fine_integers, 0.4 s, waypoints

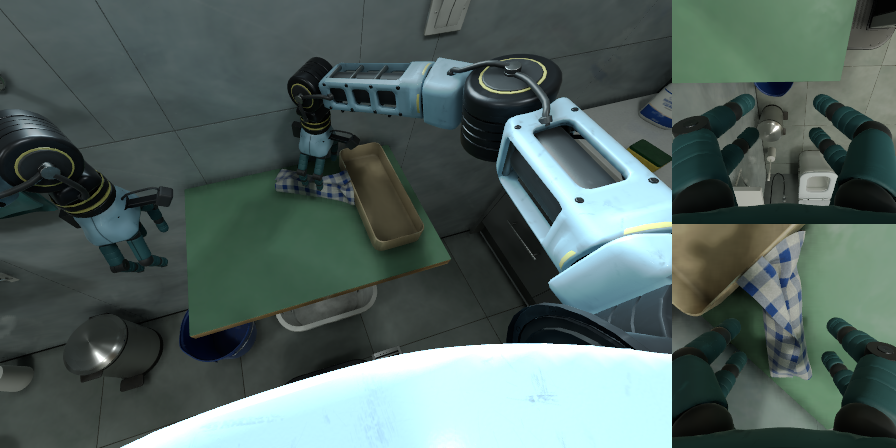R 582 -106 941, 4 -2 -100, -82 58 -4, 77, tips 19 -47 131, 19 47 131, -19 47 131, -19 -47 131. L 417 230 1022, 0 0 -100, -100 0 0, 52, tips 19 34 131, 19 -34 131, -19 -34 131, -19 34 131. Base. Camera 120 -17 1460, 50 -14 -86, -27 -96 0
58160,-10599,94056,-14357,27672,-487,7747,1856,-4685,13139,1857,4682,13128,-1857,4690,13082,-1857,-4691,13114,41700,22976,102207,-22155,22213,-39,5192,1870,3405,13116,1857,-3407,13084,-1857,-3356,13071,-1857,3406,13133,0,0,0

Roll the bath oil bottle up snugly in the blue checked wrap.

59375,-8808,93250,-16308,26840,-72,7798,1857,-4658,13132,1857,4654,13102,-1857,4731,13078,-1857,-4732,13110,41708,23003,102194,-22163,22221,-49,5186,1870,3365,13121,1857,-3419,13083,-1857,-3439,13075,-1857,3397,13140,0,-4,-4
